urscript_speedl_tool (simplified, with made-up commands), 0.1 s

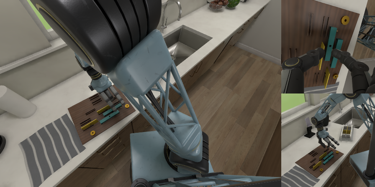R -207 644 394, 18 97 -18, 68 -25 -69, 15, tips 0 -20 176, 30 125 157, 0 18 178, -30 125 157. Camera 1676, 0 83 55, 100 0 0

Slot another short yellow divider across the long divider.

speedl(in_tool([-0.092, -0.004, 0.069, -0.09, -0.09, 0.36]), a=5)
rq_move(230)
set_thumb([0.000, 0.000, 0.000])
set_index([0.000, 0.000, 0.000])
set_middle([0.000, 0.000, 0.000])
set_ring([0.000, 0.000, 0.000])
